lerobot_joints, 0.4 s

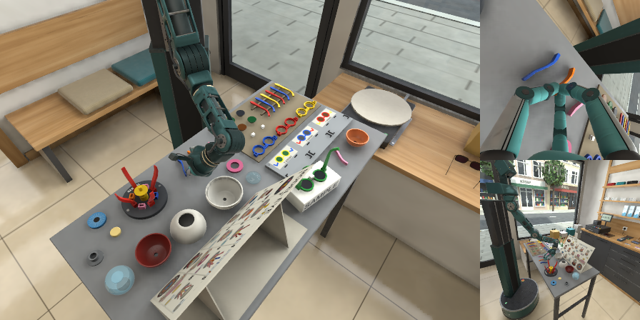R joints -24 28 45 -35 -94 -132, 374 59 31, -65 -31 -70, -69 63 36, 0, tips 0 -9 152, 4 2 150, -8 5 152. Torso joints 826. Base. Camera 1014 160 759, -65 5 -75, 7 100 1
{"j1.pos": -24.0, "j2.pos": 28.0, "j3.pos": 45.4, "j4.pos": -34.7, "j5.pos": -94.4, "j6.pos": -132.1, "grip.pos": 0, "thumb_x.pos": 0.0, "thumb_y.pos": -9.1, "thumb_z.pos": 151.6, "index_x.pos": 3.7, "index_y.pos": 2.2, "index_z.pos": 150.4, "middle_x.pos": -8.2, "middle_y.pos": 4.7, "middle_z.pos": 152.0, "t1.pos": 825.7, "forward.pos": 0.0, "left.pos": 0.0, "turn_left.pos": 0.0}

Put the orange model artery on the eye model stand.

{"j1.pos": -24.1, "j2.pos": 26.5, "j3.pos": 50.8, "j4.pos": -34.9, "j5.pos": -97.6, "j6.pos": -134.3, "grip.pos": 0, "thumb_x.pos": 0.0, "thumb_y.pos": -3.2, "thumb_z.pos": 148.7, "index_x.pos": 3.9, "index_y.pos": 1.7, "index_z.pos": 149.9, "middle_x.pos": -1.2, "middle_y.pos": -0.2, "middle_z.pos": 148.1, "t1.pos": 825.8, "forward.pos": 0.0, "left.pos": 0.0, "turn_left.pos": 0.0}
